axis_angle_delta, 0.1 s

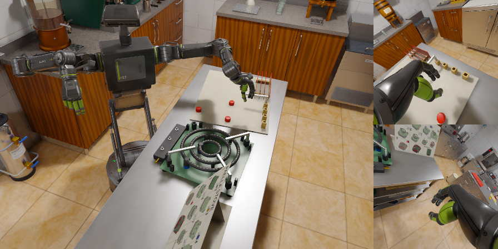R 440 -281 1167, 0 0 -100, 100 0 0, 24, tips 15 28 125, 23 66 125, 6 66 125, -10 40 66, -22 39 59. L 449 559 1064, 24 11 -96, 43 -90 0, 28, tips 15 -25 124, 24 -68 125, 6 -68 125, -10 -40 66, -21 -40 59. Base. Camera 1520 -183 1948, -71 26 -65, 32 95 3

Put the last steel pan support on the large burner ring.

right rotation: 0.53 0.85 -0.01 0.1; gripper: 2.4; thumb: -0.1 0.0 0.0; index: 0.0 0.0 0.0; middle: 0.0 0.0 0.0; ring: 0.0 0.0 0.0; little: 0.0 0.0 0.0
left position: -2.2 5.4 0.0; rotation: 0.06 -0.04 1.00 11.8; gripper: 2.9; thumb: 0.0 0.0 0.0; index: 0.0 0.0 0.0; middle: 0.0 -0.1 0.0; ring: 0.0 0.0 0.0; little: 0.0 0.0 0.0
base: 0.0 0.0 0.0
